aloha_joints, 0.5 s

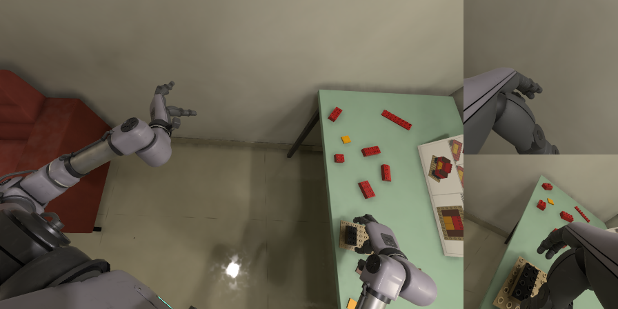R joints -5 17 109 26 -67 -15, 449 -313 71, 0 0 -100, 94 33 0, 74, tips 15 2 124, 25 91 126, 5 91 125, -11 40 66, -27 37 60. L joints -19 48 131 159 68 -53, 462 401 247, 83 -5 -56, -23 -94 -25, 96, tips 15 12 123, 26 -106 124, 5 -106 125, -16 -106 122, -40 -102 103. Torso joints 525. Base. Camera 206 31 832, 30 20 -93, 56 -83 0
[-0.323, 0.842, 2.291, 2.781, 1.191, -0.931, 1.00, 0.015, 0.012, 0.123, 0.026, -0.106, 0.124, 0.005, -0.106, 0.125, -0.016, -0.106, 0.122, -0.040, -0.102, 0.103, -0.092, 0.290, 1.896, 0.458, -1.163, -0.261, 0.77, 0.015, 0.002, 0.124, 0.025, 0.091, 0.126, 0.005, 0.091, 0.125, -0.011, 0.040, 0.066, -0.027, 0.037, 0.060, 0.525, 0.000, 0.000, 0.000]

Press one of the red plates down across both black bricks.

[-0.321, 0.844, 2.290, 2.782, 1.190, -0.929, 1.00, 0.015, 0.012, 0.123, 0.026, -0.105, 0.124, 0.005, -0.106, 0.125, -0.016, -0.106, 0.122, -0.040, -0.102, 0.103, -0.089, 0.287, 1.894, 0.457, -1.163, -0.262, 0.77, 0.015, 0.002, 0.124, 0.024, 0.092, 0.125, 0.005, 0.092, 0.125, -0.011, 0.040, 0.066, -0.027, 0.037, 0.060, 0.525, 0.018, -0.005, 0.086]
